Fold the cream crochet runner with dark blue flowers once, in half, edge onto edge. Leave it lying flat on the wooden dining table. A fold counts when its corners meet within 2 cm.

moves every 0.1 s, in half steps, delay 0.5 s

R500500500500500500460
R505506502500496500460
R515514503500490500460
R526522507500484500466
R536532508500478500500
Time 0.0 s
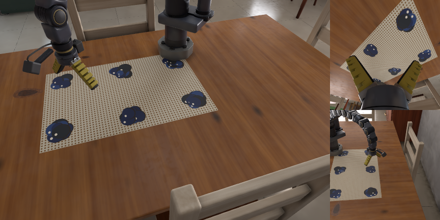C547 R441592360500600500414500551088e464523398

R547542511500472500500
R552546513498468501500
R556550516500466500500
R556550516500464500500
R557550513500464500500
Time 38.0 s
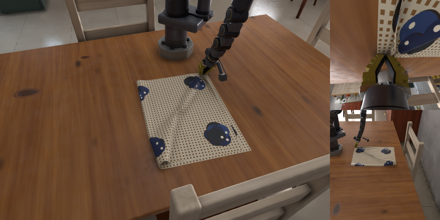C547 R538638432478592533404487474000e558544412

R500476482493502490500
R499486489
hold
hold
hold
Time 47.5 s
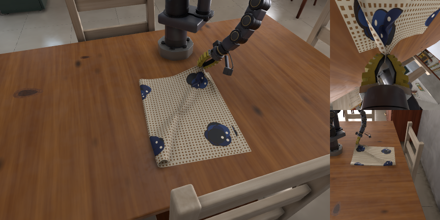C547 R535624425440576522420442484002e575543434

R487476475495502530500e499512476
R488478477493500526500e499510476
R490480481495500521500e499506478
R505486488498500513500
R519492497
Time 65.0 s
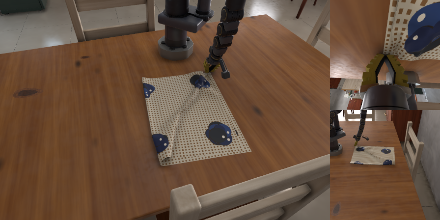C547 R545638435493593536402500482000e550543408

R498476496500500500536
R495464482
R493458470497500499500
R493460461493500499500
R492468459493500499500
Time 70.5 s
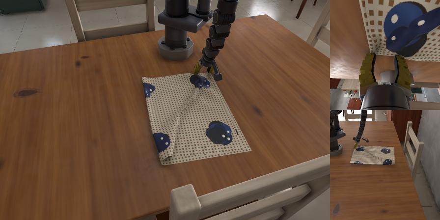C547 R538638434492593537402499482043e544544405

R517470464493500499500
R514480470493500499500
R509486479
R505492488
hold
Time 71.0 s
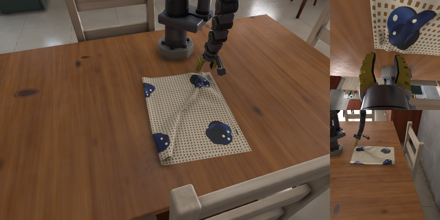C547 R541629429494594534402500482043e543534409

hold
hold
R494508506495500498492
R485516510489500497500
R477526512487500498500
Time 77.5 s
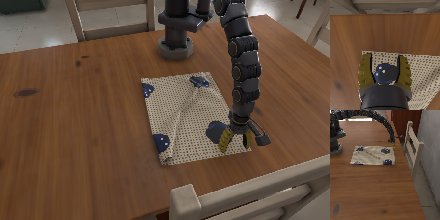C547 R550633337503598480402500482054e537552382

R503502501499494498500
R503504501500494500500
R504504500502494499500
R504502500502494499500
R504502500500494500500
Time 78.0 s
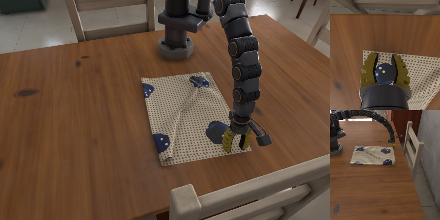C547 R551634337505598480402500479030e537552382

R503504501500492500500
R503506501500494500500
R504506500499494498500
R505506502499494498500
R503510501502496499500
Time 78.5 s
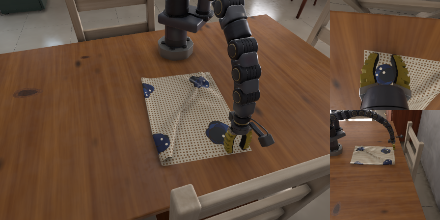C547 R552634337506598480403501474030e537553382

R500514500
R500514500500498500500
R500512500
R500508500
hold
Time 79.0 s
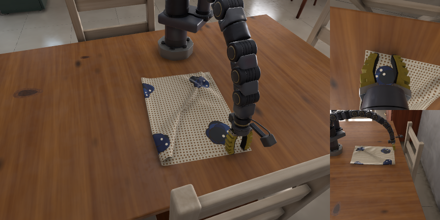C547 R553636337508598481405502468030e537555381

hold
hold
R500502500
hold
hold
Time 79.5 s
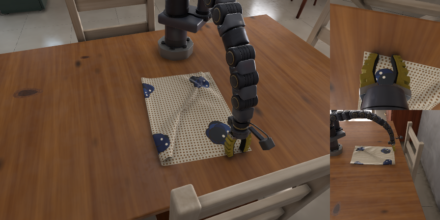C547 R553639337508598481406502467030e537557381

R503502501500500500503
R505504502500500500507
R506504503
R506502503
hold
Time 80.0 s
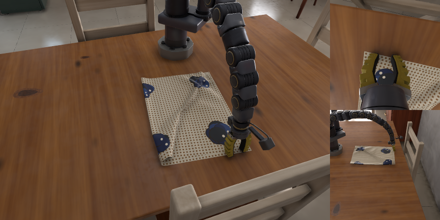C547 R553639337508598481406502467030e537557381

hold
R500504500500500500500
hold
R501502502
hold
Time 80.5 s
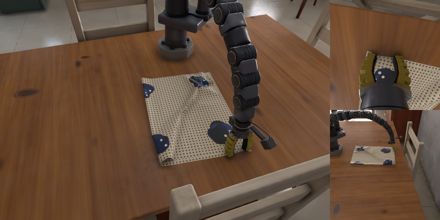C547 R554639338508598481406501467039e538557381

hold
R503504501500500500503
R506504503500500500508
R509504504
R507502501
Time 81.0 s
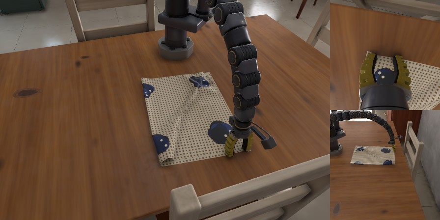C547 R554639338508598481406501467039e538557381

R505502502
hold
hold
hold
hold
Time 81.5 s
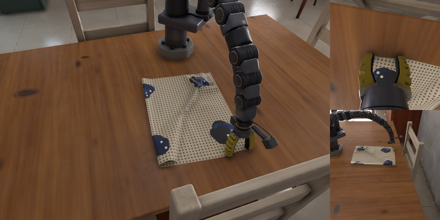C547 R556639338508598480406501467049e539557381

R500486500
R498468501503502501500
R483452498505506502500
R465448498511512503500
R453452498514516504500
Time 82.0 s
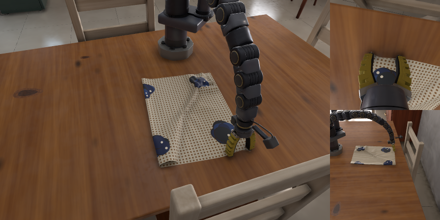C547 R556639338508598480406501467049e539557382

R452462499514516506500
R461474498512514505500
R474482498506510503500
R487490500503504501500
hold
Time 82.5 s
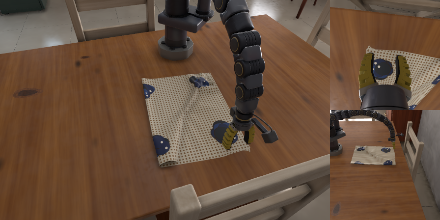C547 R549628338504599487403501475049e536548381

hold
hold
hold
R486500496500500500460
R469502494502500499460
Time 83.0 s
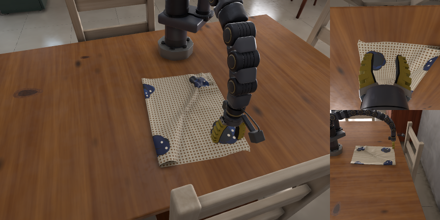C547 R543623338501600493402500482049e532546380

R453502493503500501460
R444502493501500502469
R434502490
R425502490502500499500
R415506489
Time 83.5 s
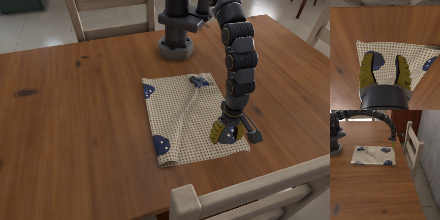C547 R541623338501600493402500482042e531546380

R409508487501500502500
R410514489501500502500
R418520491
R433528493
R449534493
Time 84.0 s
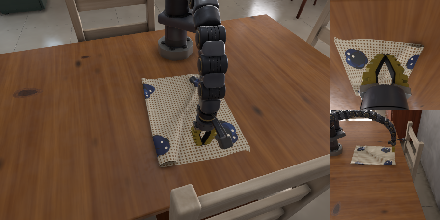C547 R523624335501600494402500482000e520547378

R466538495
R481536499
R488528499
R491520500
hold
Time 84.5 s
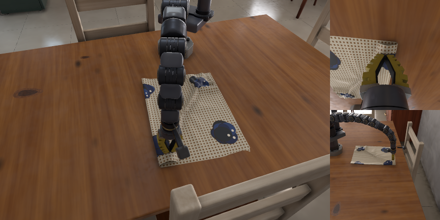C547 R501630332501600495402500482000e503555375

hold
R501502502
hold
hold
hold
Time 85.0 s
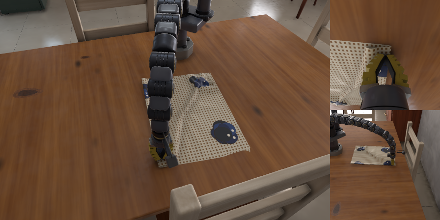C547 R497637331501600495402500482000e501561375

R500486500
R501472502500500500540
R506466506501504502540
R513464511503510501540
R521474523504516500520
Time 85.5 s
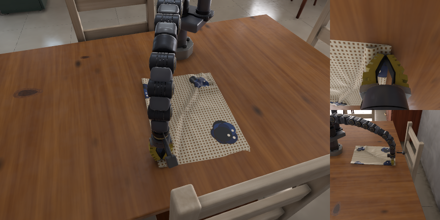C547 R497637332501600495402500482000e501561375

R527488533504520500500
R526494532504518500500
R520498525504516500500
R516498517503512501500
R510498510502508499500
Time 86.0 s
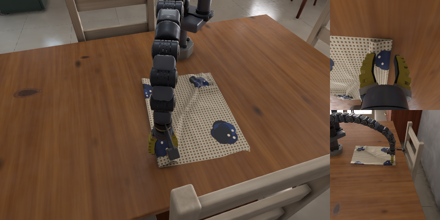C547 R500630335500600497401500489047e503552376

hold
R501500502
hold
hold
R501504511500504500500
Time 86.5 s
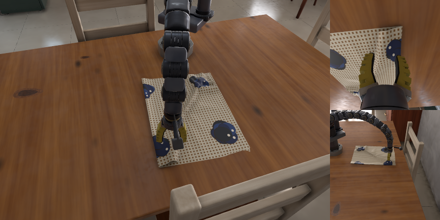C547 R505629341500600500400500503047e507547378

R503510523500508500500
R504520529500508500500
R504530529500508500500
R503536519
R500538504500502500500
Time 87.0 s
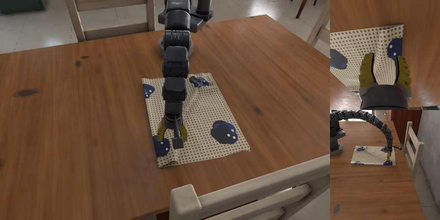C547 R505629342500600500400500503047e507547378

R501532502
R500520500
R499508498
hold
hold
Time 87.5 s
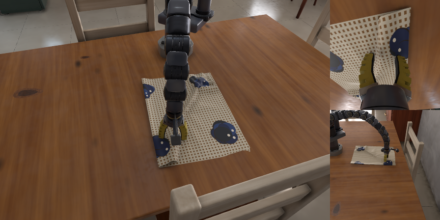C547 R506637348500600500400500510047e507550380

hold
R500506500501500502505
R498504501
R494504501500500500508
R494502501
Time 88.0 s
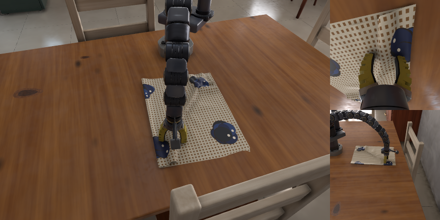C547 R506639348500600500400500510047e507552379

R496502500
R494504501
R494504501
R494504501
R496504500501500502503
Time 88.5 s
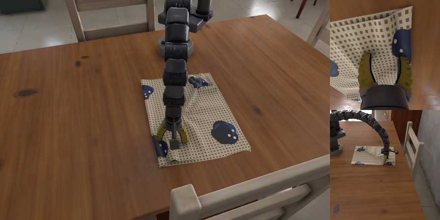C547 R505639348500600500400500510057e507552379

hold
hold
hold
hold
hold
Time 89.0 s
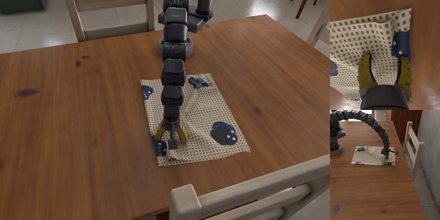C547 R504640348500600500400500510061e506552379

hold
hold
R500488500
R503474501
R506458499498498501497
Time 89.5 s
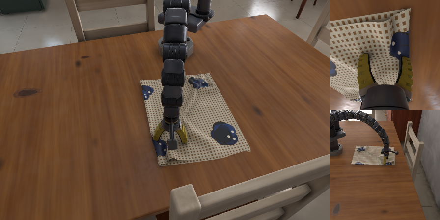C547 R504640348500600500400500510062e506553379

R514450501500494500500
R539450502502488499500
R563454503500480500500
R572462503500476500500
R551478502500484500500
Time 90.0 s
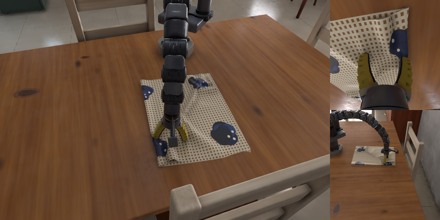C547 R505634348499600500400499509062e506548380

R522492499500494500500
hold
hold
R507498517500498500469
R513496536502496499500
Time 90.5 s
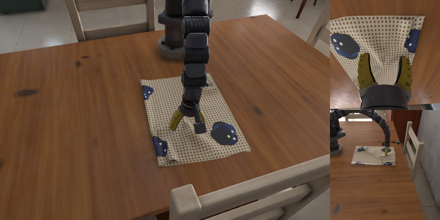C547 R518624349499600500400499494061e515539382

R519494553503494501500
R525496568504492500500
R530496582506490499500
R531496588506490499500
R531498597509492500500
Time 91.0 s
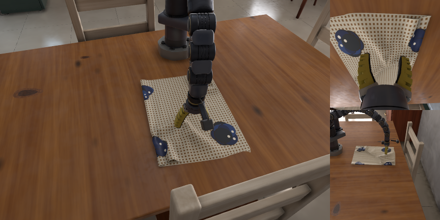C547 R520623353499600500400500492043e518537385

R533498596507494501500
R532502599510496502500
R531502597510498502500
R531504597512500501500
R530508595512500501500
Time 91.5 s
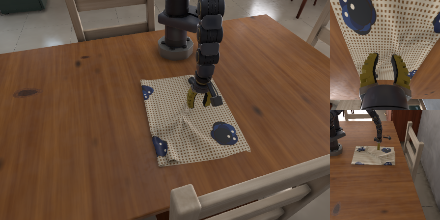C547 R527622373499600505401500484032e524530392

R526512592512500501500
R524514584510500502500
R521514573510500502500
R518512559510500502500
R512508544507500501500
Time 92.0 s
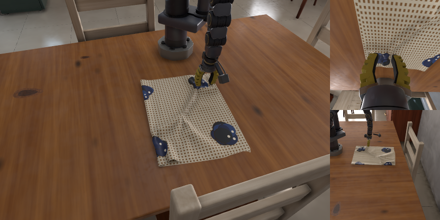C547 R535623400498599514402500482032e533526403

R508506528504500500500
R504504512
hold
hold
R501500497500492500526
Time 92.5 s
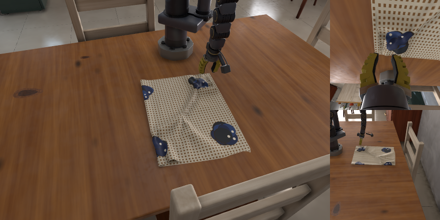C547 R540626421496597523402500482032e542529410

R502500495499484498500
R501500493496478497500
R502500492495472496500
R502502492495468496500
R502502492495468496500
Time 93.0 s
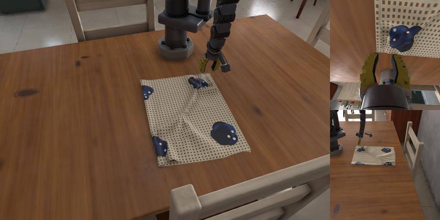C547 R541627422495597524402500480032e543529411

R502502492495468496500
R502502490495466496500
R502502490495466496500
R502502490494466494500
R502502490494466494500
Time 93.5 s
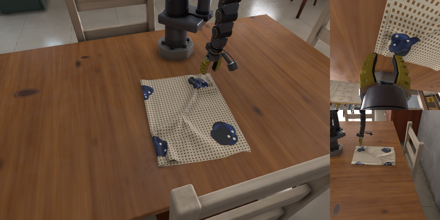C547 R541627420493598519410502457046e544529411

R502502490495468496500
R502502492495468496500
R502504492495466496500
R501504493495466496500
R500504491495468496500
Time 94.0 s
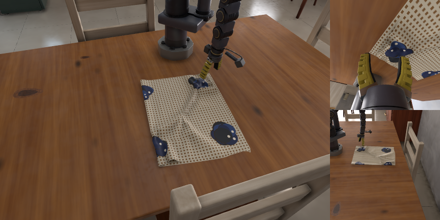C547 R542627418493599513428504431059e545529412

R502504490495468496500
R502504490495466496500
R500506491495466496500
R500506491495468496500
R502508490495468496500
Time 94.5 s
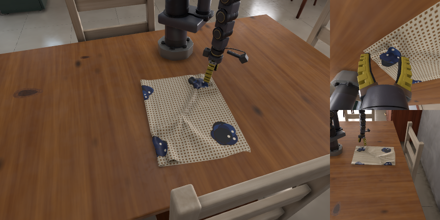C547 R542628415495600506457503410059e545530412

R502512492495470496500
R500528496498480496500
R499542498499492498500
R500540500
R500528500
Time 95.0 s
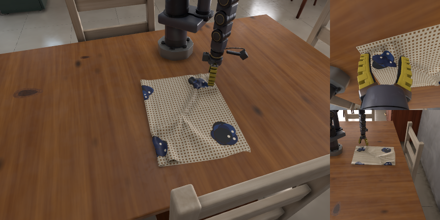C547 R543630412498600501487501401059e545531411

R500514500
R500504500
R500502500500498500500
hold
hold
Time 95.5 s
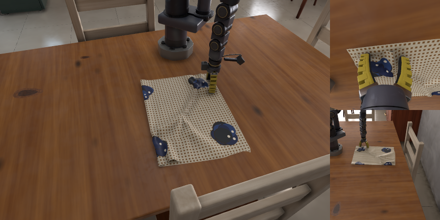C547 R543638412500600500497500400059e547539409

hold
R500504500500500500503
R501504502
R500504504498500501503
R500504504
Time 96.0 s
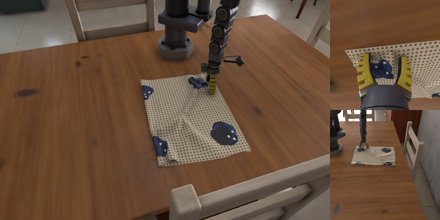C547 R543639412500600500497500400060e547541408

R500502504
R501504506
R501504506
R500504504
hold
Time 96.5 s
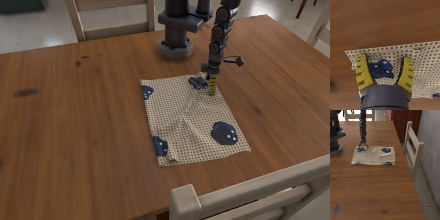C547 R543640412499600500497500400068e548541408

hold
R499484503
R499466503499502498490
R500466504500512500470
R498474505504522503500
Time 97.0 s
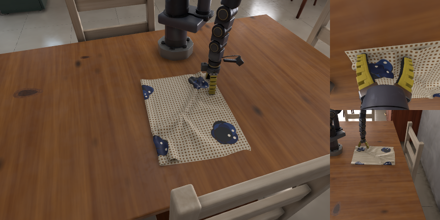C547 R543640413499600500497500400068e549542409

R498484508505528504500
R498490510505532504500
R497492511505534504500
R496492509504534503500
R496492509504532503500
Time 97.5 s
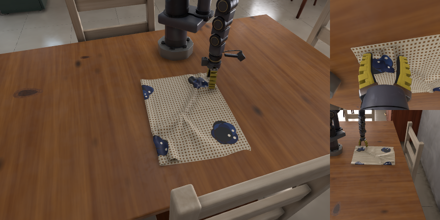C547 R543633414499600501489501401040e546535411

R498494510505532504500
R498494510503532505500
R498494508503534505500
R498496508505534504500
R496496509504532503500
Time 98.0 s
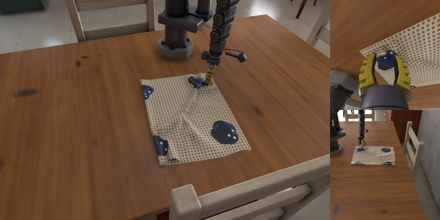C547 R542631417497600505461503408040e546533412

R494496510505532504500
R497496511505532504500
R498496510505532504500
R496496509504534503500
R496496509504534503500
